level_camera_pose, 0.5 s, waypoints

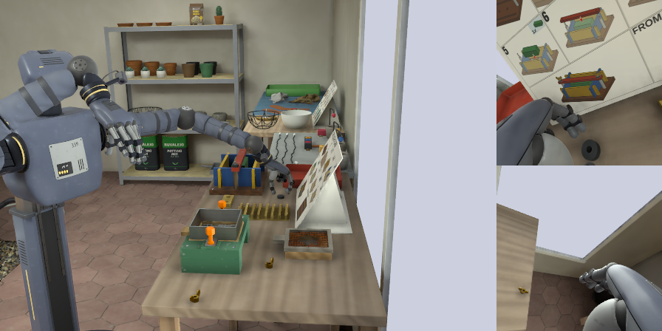R -306 309 1145, 0 100 0, 81 0 -58, 96, tips 15 -12 123, 21 106 124, 4 106 125, -13 107 122, -28 104 102. L 117 674 1873, 0 100 0, -98 0 -19, 41, tips 15 -19 124, 23 -75 126, 7 -75 126, -10 -40 66, -22 -39 59. Base. Camera 704, -1 29 96, 100 2 0
R424577536500600500581500442096t500500500i500500500m500500500r500500500l500500500 L529668718500600500402500481041t500500500i500500500m500500500r500500500l500500500 B500500500

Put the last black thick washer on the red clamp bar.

L529673718500600500402500480041r500499500
